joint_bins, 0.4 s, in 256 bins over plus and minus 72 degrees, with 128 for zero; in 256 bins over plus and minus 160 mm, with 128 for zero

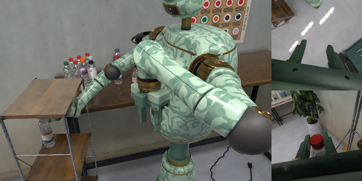R joints 56 17 -90 36 -9 -55 -45, 691 -330 1141, 87 -42 -25, -43 -90 1, 29. L joints 103 75 -76 140 -115 132 -131, 254 289 1429, -1 1 -100, -47 88 1, 50. Torso joints 644. Base. Camera 425 821 1839, -21 -86 -47, -97 25 -3

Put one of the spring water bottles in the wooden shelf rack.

128 126 127 124 127 130 129 47 128 128 128 128 128 128 128 116 128 128 128 128
